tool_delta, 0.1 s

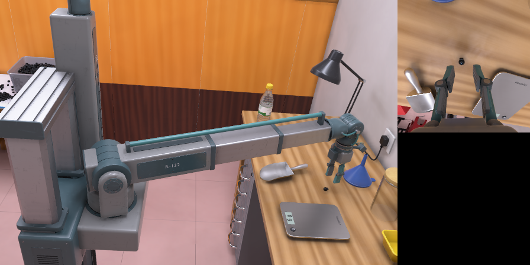R 592 900 1185, 0 100 0, 35 0 -94, 35. Base. Camera 1147, 4 53 85, 100 -8 0

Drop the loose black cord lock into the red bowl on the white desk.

R491496529500500500500
